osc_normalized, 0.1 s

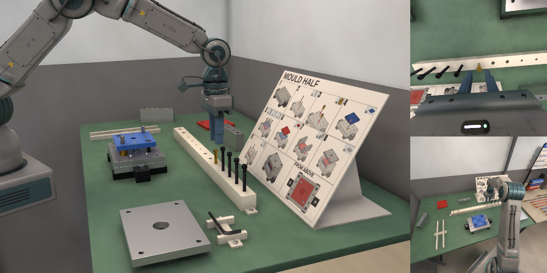R 509 -392 960, 0 0 -100, 42 91 0, 29. Base. Camera -189 -1102 1263, 65 70 -29, 73 -68 -3

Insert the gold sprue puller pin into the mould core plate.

[0.003, 0.000, 0.001, 0.000, 0.000, 0.000, 0.48, 0.000, 0.000, 0.000]
